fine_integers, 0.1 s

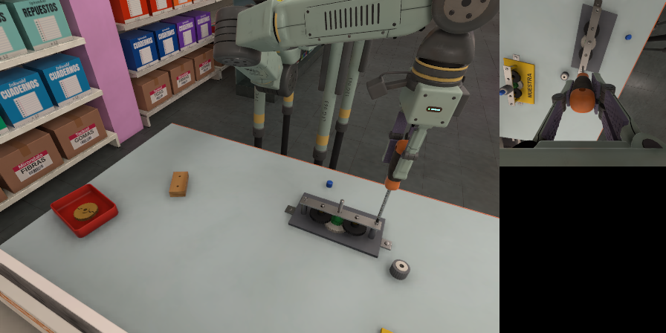R 533 425 213, 0 0 -100, -93 -36 0, 30. Base. Camera 1002 440 520, -64 -45 -63, -57 82 0
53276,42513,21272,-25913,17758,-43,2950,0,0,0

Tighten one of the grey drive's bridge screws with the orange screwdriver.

53266,42509,21172,-25915,17739,-53,0,-7,2,0
